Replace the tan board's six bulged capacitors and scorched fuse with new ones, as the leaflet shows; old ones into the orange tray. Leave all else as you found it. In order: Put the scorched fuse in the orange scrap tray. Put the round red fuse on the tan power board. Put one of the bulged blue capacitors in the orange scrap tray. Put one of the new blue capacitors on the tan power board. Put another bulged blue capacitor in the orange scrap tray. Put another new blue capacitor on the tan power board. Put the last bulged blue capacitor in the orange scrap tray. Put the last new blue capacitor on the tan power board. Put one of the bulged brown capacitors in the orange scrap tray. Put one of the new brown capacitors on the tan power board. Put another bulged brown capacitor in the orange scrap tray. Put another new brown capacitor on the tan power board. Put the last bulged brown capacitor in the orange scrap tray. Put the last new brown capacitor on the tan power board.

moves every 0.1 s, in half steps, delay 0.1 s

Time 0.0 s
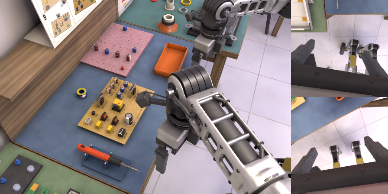C550 R552659418500600500559500580110e617616447 L523645332500600500559500581110e557596269

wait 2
L498502496502498501500
L494504488502496501500
L491508479502494504500
L487510473504490505500
L486514468505488506500e511522468
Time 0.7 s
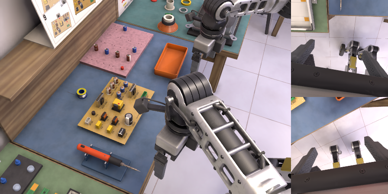C550 R552659418500600500559500580110e617616447 L521646328497600502555500583110e558599265

L486520465505488506500e513528465
L486526465508488506500e511540461
L486534468508488506500e506550460
L486538475510488507500e505554462
L489542485513490507500
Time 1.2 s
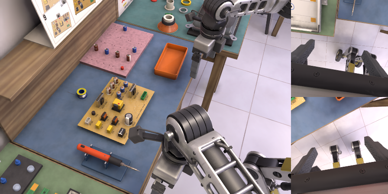C550 R552659418500600500559500580110e617616447 L517654320491599509545496589110e560611254

L492546497513492507500
L495550511514496508500
L499548529514500508500e484582488
L502544548516504509500e474584501
L506538563517508510500e469576512
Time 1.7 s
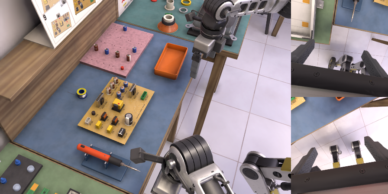C550 R552659418500600500559500580110e617616447 L516667325484596523544486589110e557632250

L513530578518512513500e466572523
Re500498500 L519518593517516514500e459566537
L527508603518520516500e455554549
L535496612518524520500e452544557
L545486609516524519500e452532564
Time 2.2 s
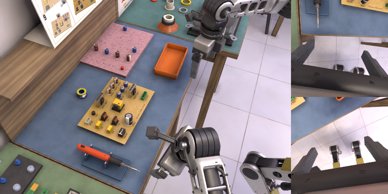C550 R552659418500600500559500580110e617616447 L523671353475587543562481576110e546649261

L551478603516524519500e455518566
L556474597515526521500e458508568
L560472588514526522500e463498569
L563470577512524521500e466488564
L561470566512522521500e473482562
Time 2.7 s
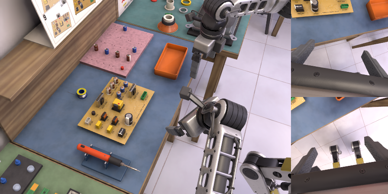C550 R552659418500600500559500580110e617616447 L539663378471575559581487557110e534650280

L558474556510522520500e479476556
L555478547509520519500e483476552
L549480538507518517500e486478544
L542484528505514513500e489482536
L532488521505512511500e495482528
